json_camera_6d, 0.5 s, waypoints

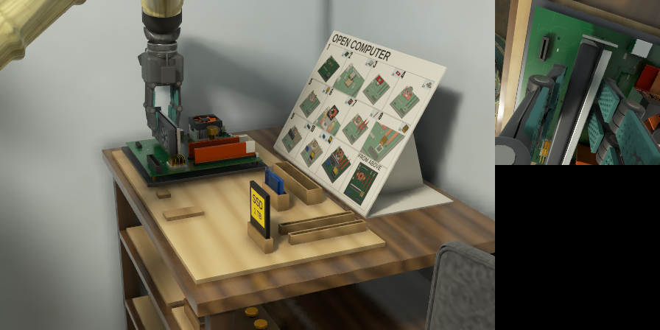R -185 -97 1565, -3 94 33, 93 -10 35, 34. Camera 544, -1 -94 -35
{"arm": {"position": [-0.185, -0.097, 1.565], "rotation": [-0.364, -0.320, 0.875, 0.931, -0.095, 0.352], "gripper": 0.034}}

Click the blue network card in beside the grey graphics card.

{"arm": {"position": [-0.155, -0.128, 1.517], "rotation": [-0.365, -0.319, 0.875, 0.931, -0.096, 0.353], "gripper": 0.034}}
